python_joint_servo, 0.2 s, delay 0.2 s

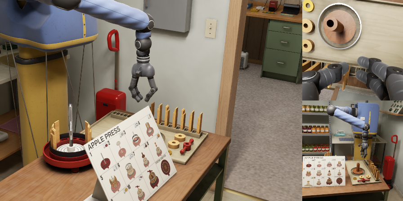R joints 96 23 -113 111 -68 -4 -23, 670 -21 184, 4 2 -100, -94 -33 -4, 14, tips 0 -19 177, 15 18 178, -15 17 178. Torso joints 848. Camera 1909 -1496 948, -58 72 -37, 77 64 5
arm.servo_j([1.681, 0.394, -1.964, 1.933, -1.192, -0.066, -0.397])
arm.gripper.move(0.014)
arm.move_thumb(0.000, -0.019, 0.177)
arm.move_index(0.015, 0.018, 0.178)
arm.move_middle(-0.015, 0.017, 0.178)
torso.move(0.848)

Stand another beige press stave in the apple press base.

arm.servo_j([1.633, 0.260, -1.938, 1.862, -1.204, -0.100, -0.249])
arm.move_thumb(0.000, -0.019, 0.176)
arm.move_middle(-0.015, 0.018, 0.178)
torso.move(0.846)
